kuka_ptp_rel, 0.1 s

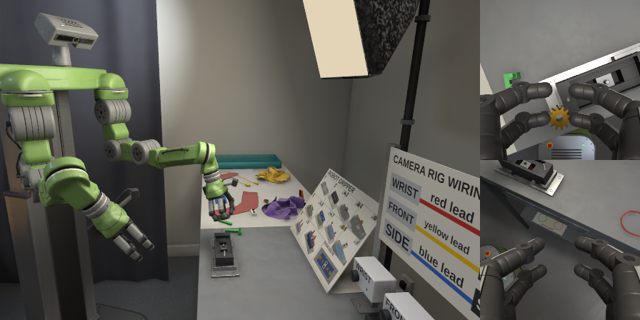R joints 35 -5 85 34 88 -136 69, 543 -347 190, 37 44 -82, 77 -64 0, 34, tips 18 -25 147, 18 25 147, -18 25 147, -18 -25 147. L joints -18 9 73 21 26 -103 138, 645 46 111, 33 0 -94, -2 -100 -1, 16, tips 18 16 131, 18 -16 130, -18 -18 131, -18 18 131. Torso joints 701. Base. Camera 972 -977 604, -25 94 -25, 96 26 2

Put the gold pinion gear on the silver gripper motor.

R: GRIP(33.6)
L: PTP_REL {A1 -2.28, A2 4.58, A3 -4.28, A4 -1.78, A5 -3.15, A6 2.45, A7 3.42}
L: GRIP(15.4)
L: SET_middle({middle_x 0.0, middle_y 1.0, middle_z -0.1})
